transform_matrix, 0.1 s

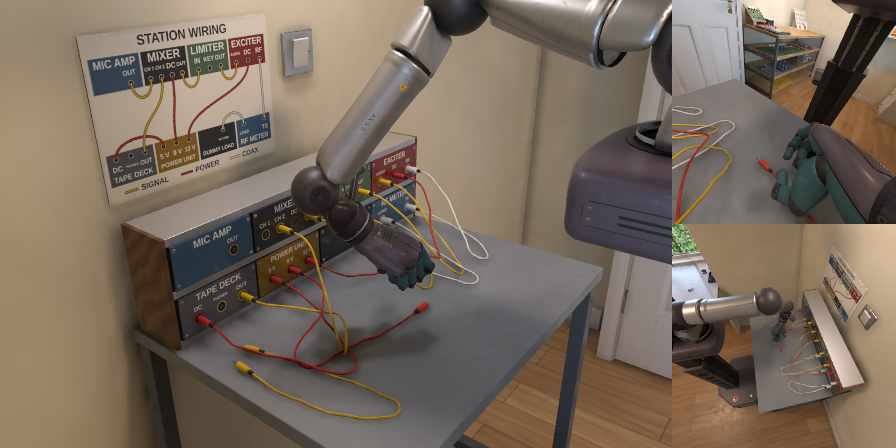R 444 28 83, 13 -39 -91, -95 -32 0, 6, tips 18 32 106, 18 62 108, 7 44 74, -10 40 66, -21 39 59. Base. Camera -76 785 594, 61 -68 -41, -76 -65 -3
matrix: 0.288 -0.949 0.130 0.444 -0.863 -0.316 -0.394 0.028 0.415 0.002 -0.910 0.083; gripper: 0.006; thumb: 0.018 0.032 0.106; index: 0.018 0.062 0.108; middle: 0.007 0.044 0.074; ring: -0.010 0.040 0.066; little: -0.021 0.039 0.059
base: 0.000 0.000 0.000

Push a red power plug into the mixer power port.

matrix: 0.111 -0.993 0.050 0.437 -0.891 -0.121 -0.437 0.026 0.440 0.003 -0.898 0.053; index: 0.018 0.063 0.108; middle: 0.007 0.043 0.073
